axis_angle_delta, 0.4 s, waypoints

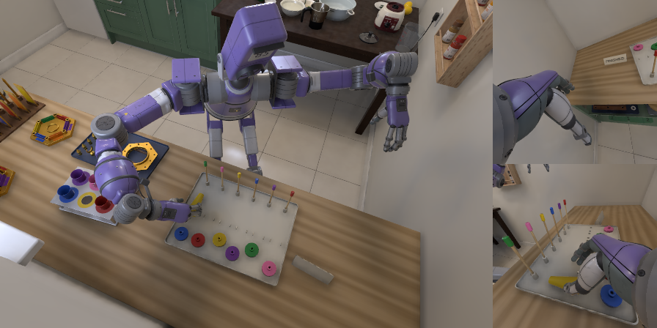R 483 -222 90, -54 30 -79, 49 87 0, 51, tips 15 14 124, 23 79 125, 6 80 126, -10 40 66. L 413 440 301, 0 0 -100, -100 0 0, 96, tips 15 12 123, 21 -106 124, 4 -106 125, -13 -107 122. Base. Camera 904 -128 944, -55 13 -83, 15 99 5

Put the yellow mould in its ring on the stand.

right position: 0.0 0.0 -3.9; rotation: -0.33 -0.81 -0.49 0.5; gripper: 4.6; thumb: 0.0 0.2 0.0; index: 0.0 -0.1 0.0; middle: 0.0 -0.3 0.0; ring: 0.0 0.0 0.0
left position: 0.0 -0.1 0.0; rotation: 0.74 -0.56 0.38 0.1
base: 0.0 0.0 0.0
